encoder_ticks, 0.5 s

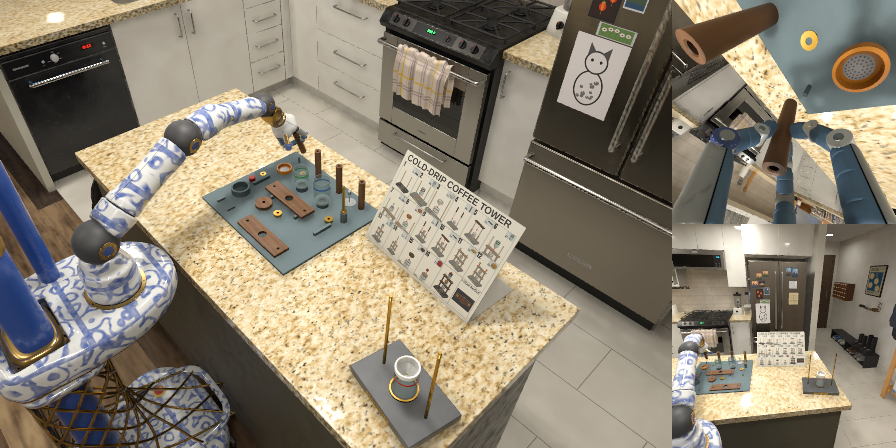R joints -9 59 9 48 -11 37 -101, 816 170 116, 57 13 -81, -43 89 -16, 15, tips 0 -17 146, 12 9 144, -11 8 146. Torso joints 590. Base. Camera -107 -1097 1163, 48 55 -68, 75 -66 0
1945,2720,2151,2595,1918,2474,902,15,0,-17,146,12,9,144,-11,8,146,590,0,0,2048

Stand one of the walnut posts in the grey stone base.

1945,2721,2152,2590,1918,2479,901,0,0,-5,140,4,1,139,0,-3,138,590,0,0,2048
